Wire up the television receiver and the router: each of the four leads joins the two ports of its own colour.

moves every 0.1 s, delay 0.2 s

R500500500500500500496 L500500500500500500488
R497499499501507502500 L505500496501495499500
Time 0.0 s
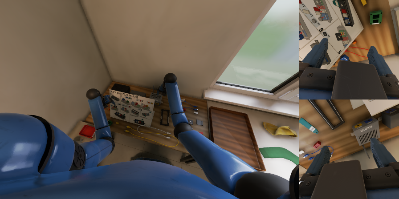C554 R528665380495599516412488547094e544633296 L413679365504598521416515447094e437650282

R493498499503518504492 L513501489503487498476
R489498497504528507500 L522503482506478497500
R486496496504536511494 L529504476508472495474
R484496495504542515500 L535505472509467492500
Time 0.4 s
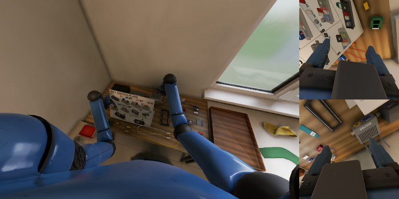C554 R526664379494598521428481567086e543635293 L419680360503596526428520433070e441652274

R482496496503545518496 L540506469511463488488
R481497496501545521500 L542507467512461484500
R482496496499544524497 L542507466511461481489
R483496496497542525500 L541507467509463479500
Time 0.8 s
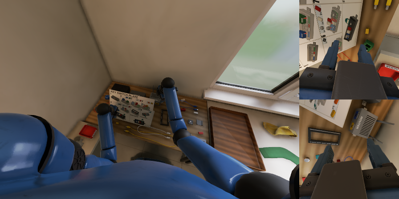C554 R519663378487594530482468593079e542638289 L433682349500592540470538413046e447654255

R484497497496539524500 L539507469505466479500
R484498497494536524496 L538507470501468479495
R485498497492534524500 L538508471497469479500
R486497497490533525496 L538508472493469479500
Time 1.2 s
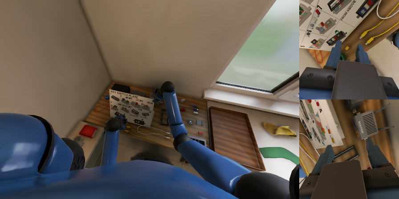C554 R511661377475589539550478584072e543642284 L451685335502587550532547418030e446650229

R486498497488532525500 L537508472492469481500
R486498497487531525500 L537508472491469483500
R485497496484531527496 L536508472491470484500
R485497496480532529500 L534508473491471487500
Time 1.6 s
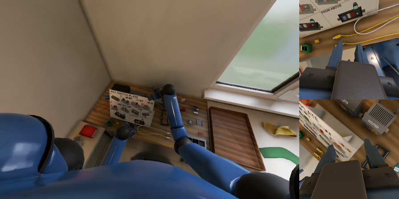C554 R505660375462583541586516549068e544643280 L468688321505590544577525441030e434647223

R485497496477532530496 L530507477492474490500
R484497496475531529500 L524505483494479492500
R484497496472530528500 L515503489496486495500
R484497496469529528500 L506501495
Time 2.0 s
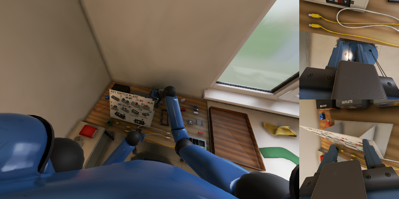C554 R498659374446575539579561494060e545645278 L482691311505593536597504476030e424647231

R485497496467528527500
R485497496465526526500 L500500500500500499500
R485497496463524524500
R486497496462523522500
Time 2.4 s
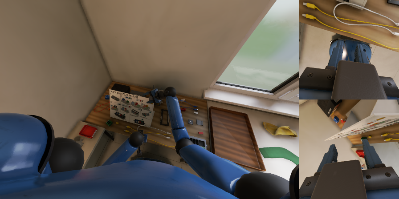C554 R491658372432566531535567434060e545644279 L484692308505594534599500484030e424648234

R486497496460522520500
R486497496458520519500
R486497496459518517500
R488498497461515514500
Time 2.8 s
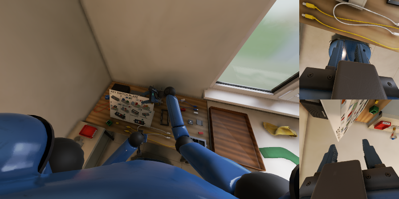C554 R484657370420556520489520403060e545643281 L484692308506594534599500484030e423648234

R490498497466512510500
R492498498471510507500
R494499498480506505500
R497499499491502503500
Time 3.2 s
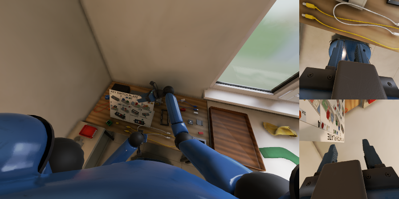C554 R479656369413548509470462413060e545641286 L484692308506594534599500484030e424648234

hold
hold
hold
B504501502
B511502505
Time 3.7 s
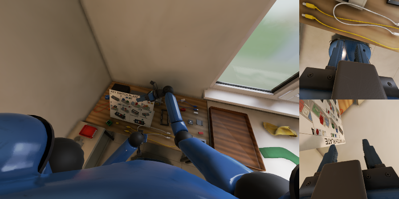C554 R478656369411545506469449420060e544640287 L484692309506594534599500484030e424648234

B519504509
B525505511
B530506513
B533506515
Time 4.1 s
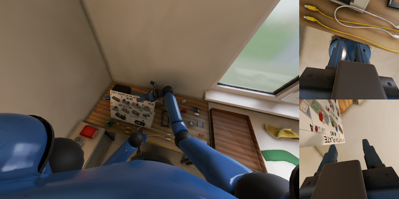C554 R478655370411545506469450419060e544640289 L484692309505594534599500484030e423648236

B534507516
B532506515
B528506514
B524505512
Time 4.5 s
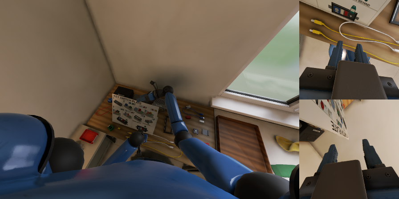C554 R478656369411545506469450420060e544640287 L484692308505594534599500484030e423648233

B518504509
B511502505
hold
hold
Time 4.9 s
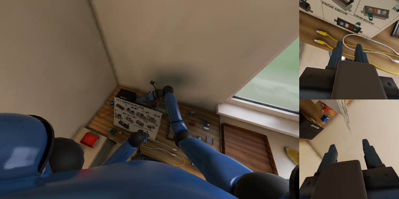C554 R478656368411546506469450420060e545640286 L484692308506594534599500484030e424648233

R501498496 B500500500
R502498493 L501499500
R501500492501501500500 L502499505
R493510494
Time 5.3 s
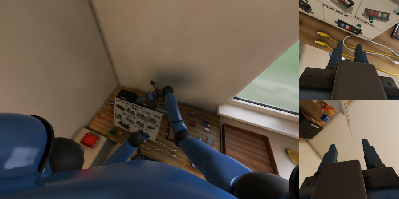C554 R478656369411545506469450419060e544640288 L484692309506594534599500484030e423648235

R485519494
R483521493
R485518493
R488514494
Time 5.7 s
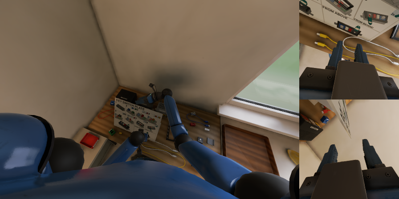C554 R475660365411545507468450419060e544642283 L485692309506594534599500484030e424648234

R491510496 L500500500
R496506498
hold
hold
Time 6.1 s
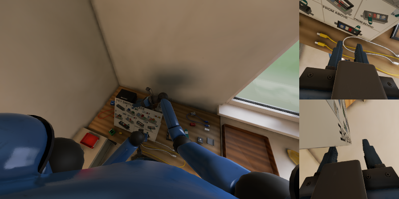C554 R470666363411545507468450419060e542643282 L485692310506594534599500484030e425649235

R500499500500500499460
R500499500500500499460
R500499500500500500460
R500500500
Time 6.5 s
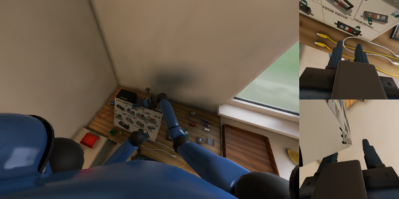C554 R470667363411546507468451419060e542643281 L485692310506594534599500484030e425649235

R500500500500500500460
R500500500500500500467
hold
hold
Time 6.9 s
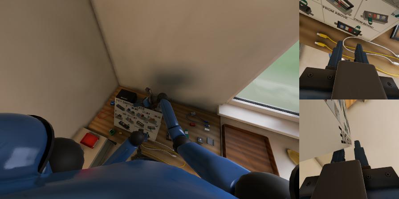C554 R470667363412546507468451419020e542643281 L485692310506594534599500484030e425649235

hold
hold
hold
hold
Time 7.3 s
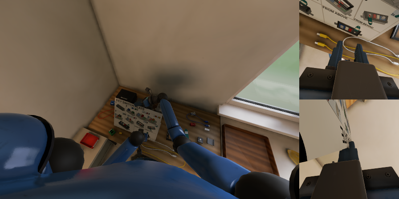C554 R470667363412546507468451419003e542643281 L485692310506594534599500484030e425649235

R499494500
R498488501
R498481502
R499477501
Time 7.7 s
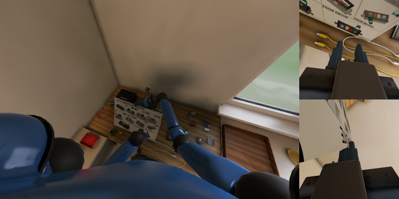C554 R469665363412546508467451419002e542643281 L485692310506594534599500484030e425649235

R502472500499501501500
R505469499499502502500
R513469495500503502500
R521470491500504502500
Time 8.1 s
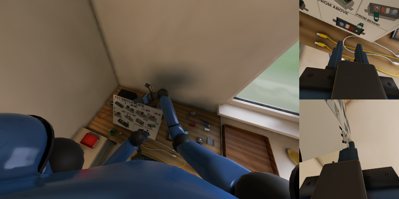C554 R470655364412546508467450420002e542642283 L485692310506594534599500484030e425649235

R531476487500506502500
R538483485501507502500
R542491483501507503500
R544496482500507503500
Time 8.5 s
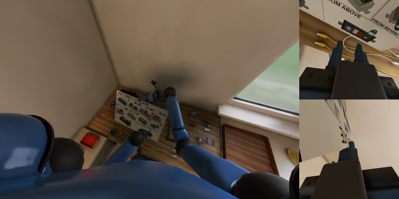C554 R483643358412544517460451423002e547646275 L485692310506594534599500484030e425649235

R544499481500508502500
R544501481501508502500
R544500481501508502500
R544499481500509502500
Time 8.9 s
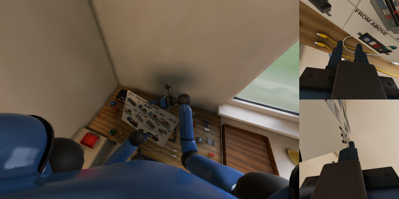C554 R503642350413541528453450427002e553651261 L485692310506594534599500484030e425649235

R543499481500509501500
R543498480501510501500
R544497480501511501500
R543497479500511500500
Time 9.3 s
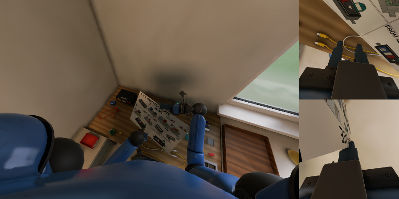C554 R520642343417540539444451433002e555653251 L485692310506594534599500484030e425649235

R543496479500511500500
R543495479501512500500
R544495479501512499500
R544496479500512499500
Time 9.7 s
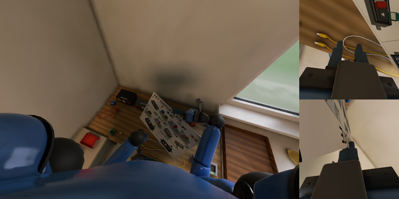C554 R539640333426540553433452443002e553654239 L485692310506594534599500484030e425649235

R545497481500512500500
R546498482500512500500
R546499484500512500500
R546500485501512501500
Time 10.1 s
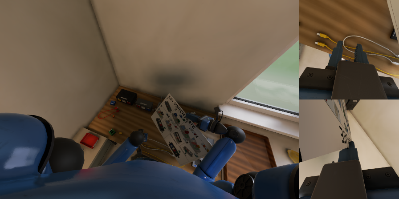C554 R561638323439542567422453458002e548654234 L485692310506594534599500484030e425649235

R548501486501512501500
R548502487500512501500
R549502488500511501500
R549503489500511501500
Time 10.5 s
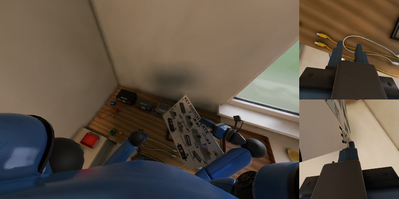C554 R579638317450541577416453471002e548654236 L485692310506594534599500484030e425649235

R549504489500511501500
R549504489500511502500
R549503488500511502500
R549503488500510501500
